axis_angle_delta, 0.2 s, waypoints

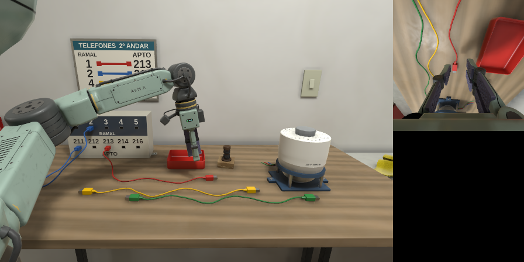R 759 -158 94, 4 -17 -98, 96 27 -1, 34. Base. Camera 134 -243 362, 95 12 -29, 13 -99 1

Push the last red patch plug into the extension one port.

position: -0.4 -2.9 -1.7; rotation: 0.02 -0.01 -1.00 4.8
